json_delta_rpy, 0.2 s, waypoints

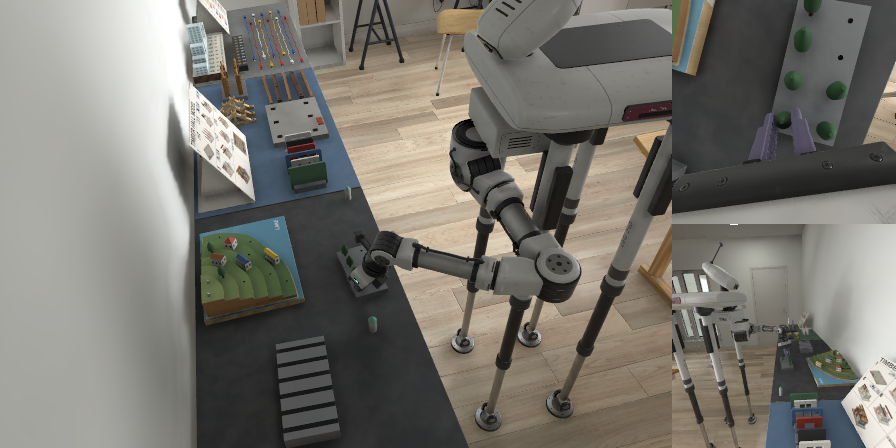R 566 140 44, 26 -34 -91, -79 -61 0, 18. Base. Camera 637 1021 1084, -2 -74 -68, -99 10 -8

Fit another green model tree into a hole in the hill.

{"arm": {"position": {"x": 2.6, "y": 0.3, "z": 20.8}, "rotation": {"roll": 0.0, "pitch": 0.0, "yaw": 0.3}, "grip": 0.00}, "base": {"forward": -0.1, "left": 0.0, "turn_left": 0.0}}
